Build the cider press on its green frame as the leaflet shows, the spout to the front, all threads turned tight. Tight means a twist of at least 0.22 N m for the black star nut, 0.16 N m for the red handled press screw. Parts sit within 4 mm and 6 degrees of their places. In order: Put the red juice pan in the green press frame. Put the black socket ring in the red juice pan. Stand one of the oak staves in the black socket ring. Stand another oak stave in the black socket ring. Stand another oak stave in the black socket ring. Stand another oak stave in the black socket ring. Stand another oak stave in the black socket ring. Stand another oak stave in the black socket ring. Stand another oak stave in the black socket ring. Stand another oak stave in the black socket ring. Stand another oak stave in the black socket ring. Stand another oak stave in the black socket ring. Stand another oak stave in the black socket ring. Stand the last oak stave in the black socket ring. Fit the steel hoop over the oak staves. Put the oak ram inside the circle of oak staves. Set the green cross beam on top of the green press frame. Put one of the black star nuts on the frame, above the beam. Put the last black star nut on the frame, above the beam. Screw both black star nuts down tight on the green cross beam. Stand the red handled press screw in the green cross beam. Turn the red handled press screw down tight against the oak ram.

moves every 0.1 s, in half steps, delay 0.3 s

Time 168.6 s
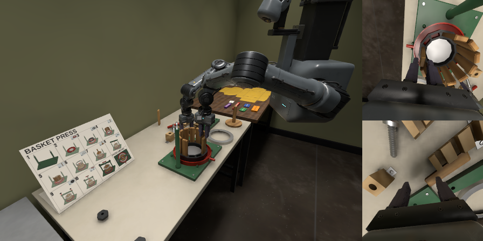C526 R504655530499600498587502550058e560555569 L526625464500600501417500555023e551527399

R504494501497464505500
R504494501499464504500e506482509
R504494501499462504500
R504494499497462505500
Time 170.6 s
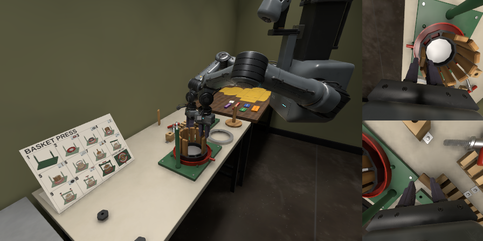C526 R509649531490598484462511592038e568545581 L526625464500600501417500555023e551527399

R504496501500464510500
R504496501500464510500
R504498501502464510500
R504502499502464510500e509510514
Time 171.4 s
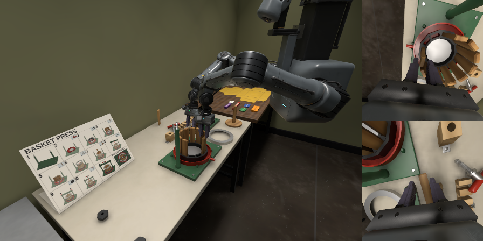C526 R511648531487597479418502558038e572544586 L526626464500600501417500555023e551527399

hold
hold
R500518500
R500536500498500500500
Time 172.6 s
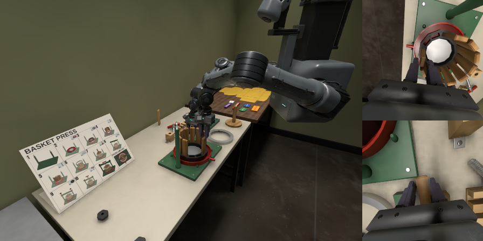C526 R511665531487597478415500553038e570554585 L526625464500600501417500555023e551527399

hold
hold
hold
hold
hold
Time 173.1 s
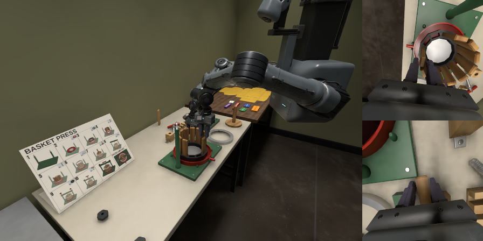C526 R511665531486597478415500553037e569555585 L526626464500600501417500555023e551527399

hold
R502468498498502498500 L500474502505502505506
R502438498497508495500 L501446506508504509500
R503430495496518489500 L502422510511506512500
R505436493494526483500 L504410511514506516500
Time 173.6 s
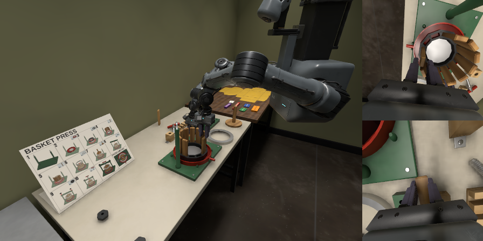C526 R511664531487597478415501553028e569555585 L526625464500600501417499556023e551527399

R508440490492530481500 L504402511516506517500e537452455
R508444488491530479500 L506400509516506517500
R506444491493530479500 L504398511514506516500
R506444491495530478500 L504398511514506517500
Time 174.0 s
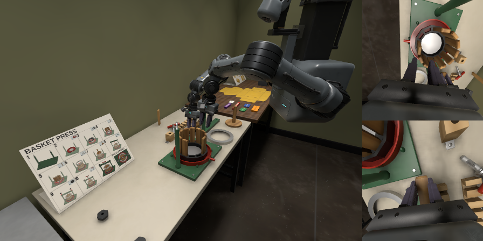C526 R512649530492597475425510565028e572549587 L527607466489599511420485558029e556520392

R506444491495530478500 L507400515514506517500e538466467
R506444489495530478500 L510402516514506517500e539466473
R506446491497530478500 L517404523514506519500e538470478
R506446491499530478500 L527410533516506519500e533474483
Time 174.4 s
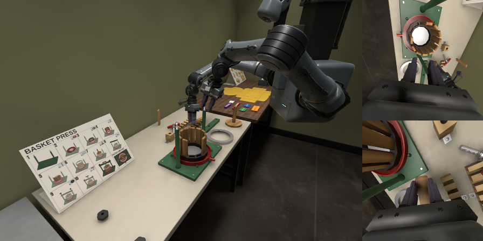C526 R514637528501596471445524580028e572545587 L528585469477595523426468559029e564511383

R508444490499530478500 L543426546516506519500
R508444488499530478500 L552446554514506519500
R508448488501530477500 L552464552512504518500
R509448486501528477500e495466478 L544476544509504512500
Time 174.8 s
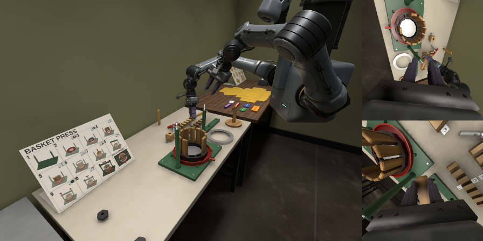C526 R515625525509594468470533589028e572541585 L533564475465587534435451558029e572504378

R511450483501528477500e497460478 L525488523
R510450479501528477500e497462476 L508496507502500502500
R511452477503528477500e497466474 L500500500
R513452475503528477500e498466474
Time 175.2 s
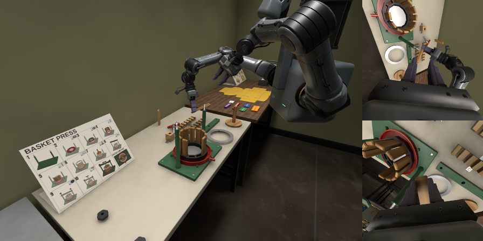C526 R517613523518592466496535593028e571536582 L543557485457580542443439555029e575499381

R515456474503528477500e499470476
R517456472503528477500e499470476
R518458468505528474500e499474476
R519460463505528474500e499476476
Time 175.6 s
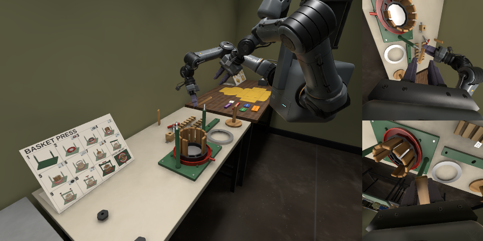C526 R520602517526589463523532592028e570528577 L544557485456579543443439555029e576499381

R520462461507526476500e497480476
R520462461507526476500e499478476
R520464459507526476500e497480474
R518466461509524476500e495488477
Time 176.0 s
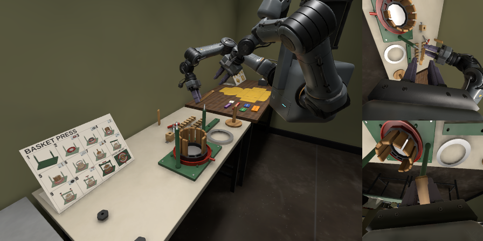C526 R524593510534585460547521585028e570522571 L544557485456579543443439555029e576499381

R516470468508520478500e497488478
R513476475504516483500e501488485
R507486486502508491500
R501496496502502498500
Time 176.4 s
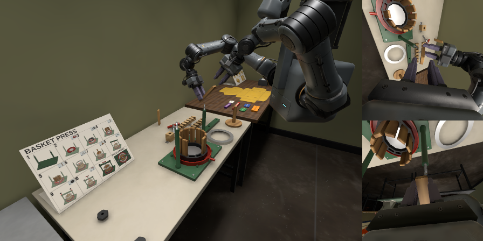C526 R528585501541581458565506576028e570518566 L544556485456579543443439555029e576499381

R500500500
hold
L498504502
L488518511
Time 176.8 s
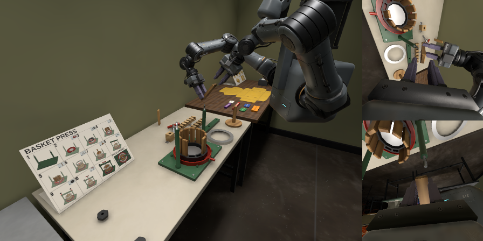C526 R529583499544579458569500572028e570516564 L544557485456579543443439555029e576499381

L477532519
L476538521
L479536519e482508522
L488522511
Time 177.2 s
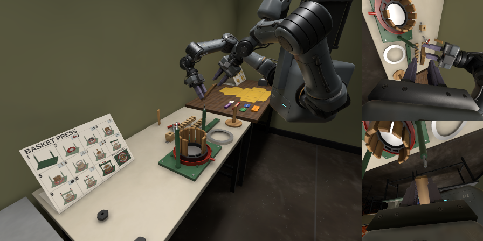C526 R529583499544579458569500572028e570516564 L542559487456579543443439555029e574500382

hold
hold
L500500498500500500470
hold
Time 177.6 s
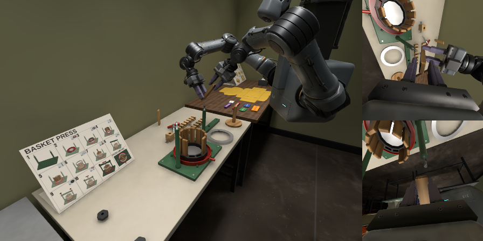C526 R529583499544580458569500572028e570516564 L538565490456579543443439555029e570502387

hold
hold
hold
hold
R500500500500500500517
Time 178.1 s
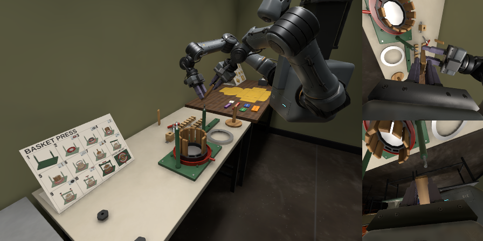C526 R529583499544580458569500572028e570516564 L538565490456579543443439555012e570502387

hold
hold
hold
hold
hold
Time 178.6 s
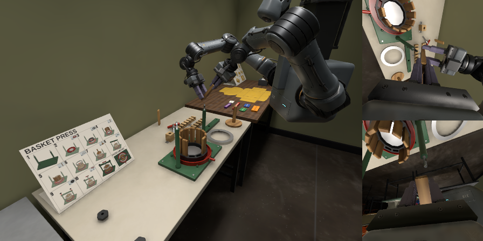C526 R529583499544579458569500572041e570516564 L538565490456579543443439555011e570502387

R498498502 L498504498498500500500
R497484513503500503500 L482522494493504497500
R494472522508500509500 L464544485486506493500
R509484523515500515500 L446564479481508488500
R527502521521500522500 L437576475477512487500
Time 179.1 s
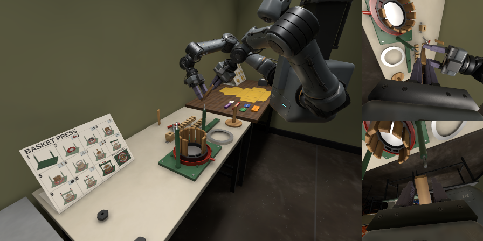C526 R529582499543580458569500572045e570516564 L538566490456580542443440556011e570502387

R535510519524500526500e539478539 L437582473477514487500e471528527
R535510519524500526500e542468526 L438582470476514485500e473524534
R534510517526500525500e539470518 L443582465476514485500
R534510517526500525500e534474515 L452584457476514483500
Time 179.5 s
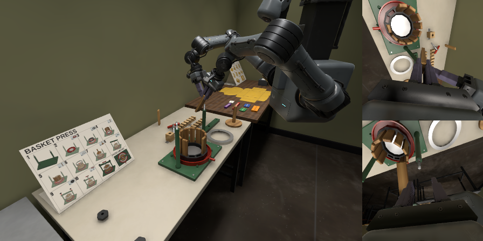C526 R532580504532589469569501572045e575511567 L526581485468589532443455568011e564508390

R534510517523500524500 L470584447476514483500
R532508518521500524500 L489584439475516481500
R528506515518500519500 L512580430477516480500
R521504512515500513500 L527572427480514482500
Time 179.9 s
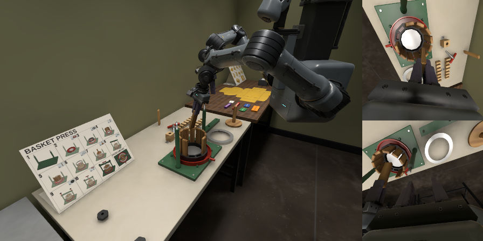C526 R539582508516598484569500572045e583505572 L515597478481596520446473580011e558514397

R511504506508500509500 L526566441485510487500
L519558465490506492500
L509534486e495510503
hold
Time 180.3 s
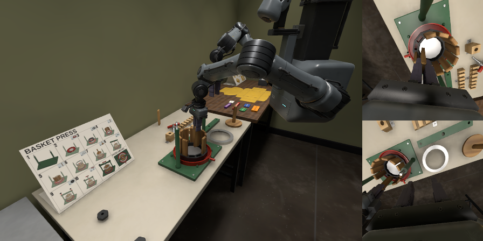C526 R545584511500600499569500572045e588501573 L517617461498600503454496589010e554520399

L500498498500502500500
hold
L500500500500500500500
R497500503 L500502500
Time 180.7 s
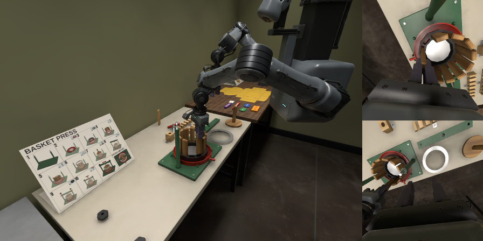C526 R546584511499600499569501572045e588501573 L519623458500600500456500590010e553522399

R481506514501496506500 L498512500
R459514527503492514500 L498524498500498502500
R436524544505490522500 L498530498
R420528554504486528500e503514522 L500530500
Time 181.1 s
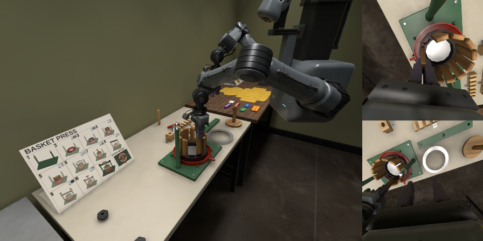C526 R545584512499600500569501572045e588501573 L519623458500600500457500590010e553522399

R413530560507484531500e505516525 L500532502
R411528562507486533500e502522528 L500532500
R411528562509486533500e496530531 L500520500
R411528562509484533500e490546539
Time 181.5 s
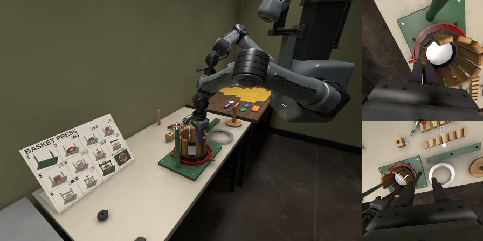C526 R530589522482598502561510578045e588504576 L519630458499600500456500590010e551526399

R409528562509484533500e490554541
R411528564511486532500e491566545
R411528562511488532500e490578547
R411528562513488532500e494570540
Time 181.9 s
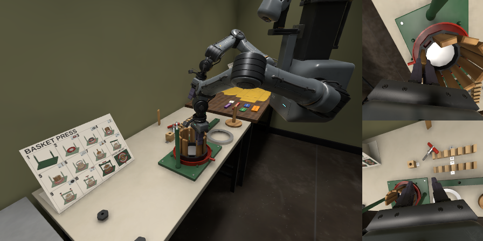C526 R510596535459591504548518586045e587511583 L519633458500600500456500590010e550528400

R411528562515488532500
R413530562515488534500e500562531
R414534559513488534500e500566529
R416538559515488532500e499572525
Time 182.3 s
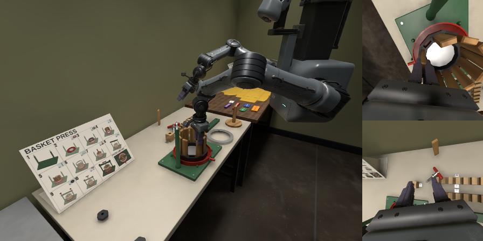C526 R491602549439579507535519592045e585525592 L519633458500600500456500590010e550528400

R420542558515490534500
R424550555515490534500e492568510
R427556552517492533500e486576501
R431560550517492533500e478586492
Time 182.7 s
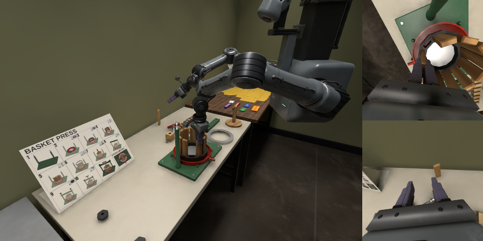C526 R474609560424564509524516596045e584539597 L519633458499600500456500590010e550528400

R435562549517492533500e473586479 Le500502500
R440562544517494531500e469592468
R455562530513496524500
R477558515507496515500
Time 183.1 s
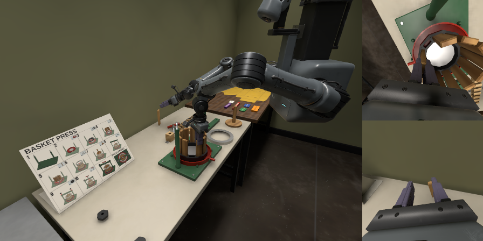C526 R456623573409541511515507599045e581555597 L519633458500600500456500590010e550528400

R491534506504498507500
R498512500
hold
hold
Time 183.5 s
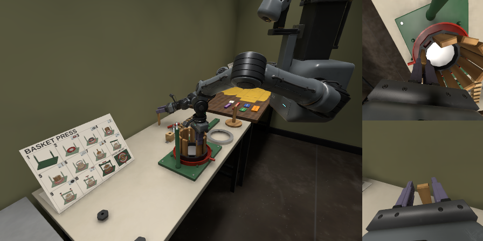C526 R448635579404527511511501599045e575571590 L519633458500600500456500590010e550528399

R496518499500494500500 L500504500500500500513
R493536497500490500500 L500500500
R496544499500492500500 L500488500
R498542498500496500500 L500474498
